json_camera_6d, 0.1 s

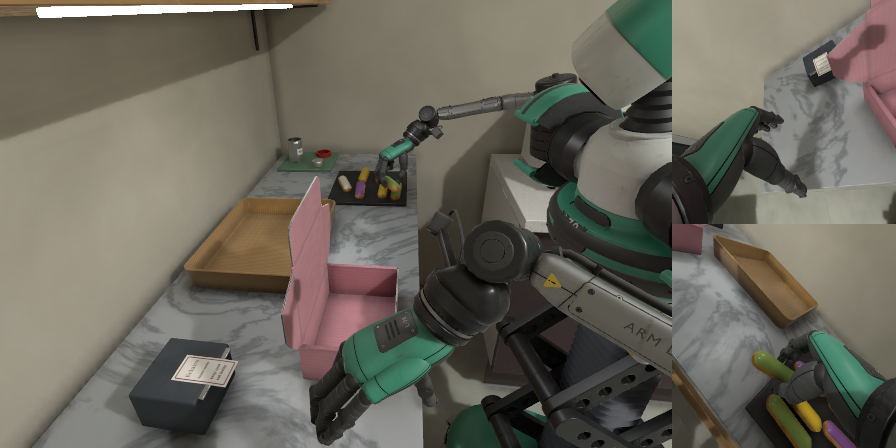R 168 -127 1203, -5 91 40, -97 5 -23, 24, tips 15 27 124, 23 67 125, 6 66 126, -10 41 61, -21 40 55. L 45 196 428, 5 87 48, 99 -9 7, 96, tips 15 12 123, 21 -106 124, 4 -106 125, -13 -107 122, -28 -104 102. Base. Camera 564, -5 -87 -48
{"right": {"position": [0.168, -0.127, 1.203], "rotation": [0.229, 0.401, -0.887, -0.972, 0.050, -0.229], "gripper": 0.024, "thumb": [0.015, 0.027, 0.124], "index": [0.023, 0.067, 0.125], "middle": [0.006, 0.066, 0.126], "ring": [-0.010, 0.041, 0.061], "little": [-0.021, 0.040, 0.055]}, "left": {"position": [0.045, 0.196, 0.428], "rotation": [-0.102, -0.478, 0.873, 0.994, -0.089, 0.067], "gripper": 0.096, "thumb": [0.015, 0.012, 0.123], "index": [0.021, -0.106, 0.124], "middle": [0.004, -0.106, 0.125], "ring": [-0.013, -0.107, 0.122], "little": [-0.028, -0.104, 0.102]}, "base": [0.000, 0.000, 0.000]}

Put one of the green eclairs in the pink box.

{"right": {"position": [0.155, -0.101, 1.150], "rotation": [0.347, 0.354, -0.869, -0.936, 0.066, -0.346], "gripper": 0.010, "thumb": [0.015, 0.031, 0.124], "index": [0.023, 0.066, 0.125], "middle": [0.006, 0.063, 0.125], "ring": [-0.010, 0.041, 0.060], "little": [-0.021, 0.040, 0.055]}, "left": {"position": [0.045, 0.196, 0.428], "rotation": [-0.101, -0.478, 0.872, 0.994, -0.089, 0.067], "gripper": 0.096, "thumb": [0.015, 0.012, 0.123], "index": [0.021, -0.106, 0.124], "middle": [0.004, -0.106, 0.125], "ring": [-0.013, -0.107, 0.122], "little": [-0.028, -0.104, 0.102]}, "base": [0.000, 0.000, 0.000]}
